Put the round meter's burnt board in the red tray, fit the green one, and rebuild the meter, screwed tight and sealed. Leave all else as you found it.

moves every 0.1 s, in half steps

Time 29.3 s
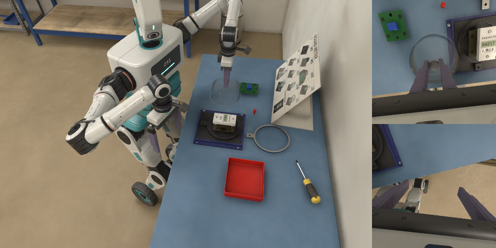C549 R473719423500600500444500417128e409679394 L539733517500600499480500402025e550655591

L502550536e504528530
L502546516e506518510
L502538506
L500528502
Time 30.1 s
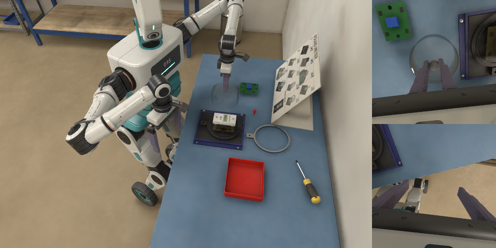C549 R473719423500600500444500417128e410679394 L539745522500600500480500402025e551661594

hold
hold
hold
hold
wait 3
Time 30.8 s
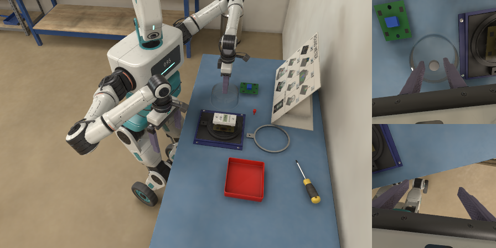C549 R473719423500600500444500417128e410679394 L539745522499600500480500402049e551661595

R498478502 L500484500
R498454502500498500460e506476504 L500468500
R496442504500488500460e502460508 L500464500
R492436504500478500460e498454512 L500470500
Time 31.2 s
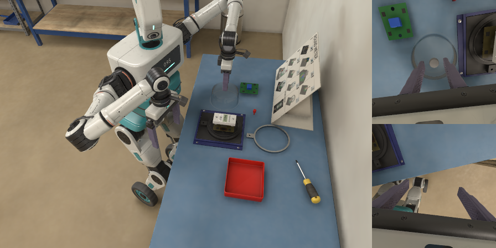C549 R473711424500600500447500415118e410674395 L539740522500600500480500402049e550659596

R492424504500472500460e496444518 L500484500
R490412506500470500460e494430526
R490408508500470500500e484418536
R488412508498472500500e478416544 L500500500
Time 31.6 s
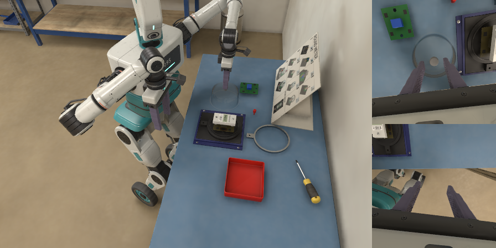C549 R471692425500600501467501405058e408659400 L539738522499600500480500402049e550659596

R490430506498478500500e480432542
R494450504500484500500e486452534
R498474500500490500500e492474518
hold
